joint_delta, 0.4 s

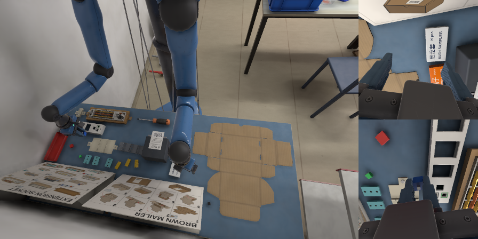R joints 3 11 92 0 -102 57, 502 -237 68, 1 0 -100, -86 -50 -1, 19. L joints 25 -1 113 0 -112 -25, 388 360 107, 0 0 -100, 0 -100 0, 94. Torso joints 744. Base. Camera 503 496 921, -34 -30 -89, -50 86 -10

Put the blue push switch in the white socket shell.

R446377669497452592495 B500500500
